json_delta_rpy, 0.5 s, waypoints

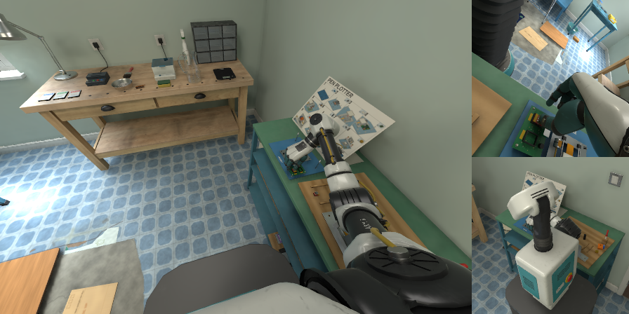R 445 -394 54, -3 0 -100, -2 100 0, 7, tips 16 31 124, 15 63 126, 6 43 74, -10 40 66, -21 39 60. Base. Head -15 48. Camera 81 -24 656, 62 -17 -76, -26 -97 1

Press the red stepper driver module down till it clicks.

{"arm": {"position": {"x": -1.8, "y": 0.9, "z": -10.2}, "rotation": {"roll": 0.4, "pitch": 0.2, "yaw": 0.0}, "grip": 0.09, "thumb": {"thumb_x": -2.4, "thumb_y": -3.0, "thumb_z": 1.1}, "index": {"index_x": -0.6, "index_y": -1.3, "index_z": 0.0}, "middle": {"middle_x": 0.4, "middle_y": 0.2, "middle_z": -0.7}, "ring": {"ring_x": -0.1, "ring_y": 0.2, "ring_z": -0.6}, "little": {"little_x": -0.5, "little_y": 0.1, "little_z": -0.7}}, "head": {"pan": 0.3, "tilt": 0.0}}
